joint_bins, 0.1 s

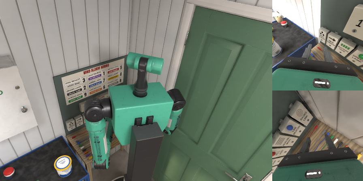R joints 12 14 -32 93 -4 -59 58, 623 -137 153, 67 4 -74, -24 -93 -26, 52. L joints -13 -2 -19 112 -70 -93 69, 409 293 225, 28 85 -45, 90 -40 -19, 42. Torso joints 930. Base. Camera -661 285 1342, 76 -28 -59, -28 -96 9

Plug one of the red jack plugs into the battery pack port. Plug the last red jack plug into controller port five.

134 125 125 114 124 132 125 120 128 128 138 123 140 133 136 97 128 128 128 128
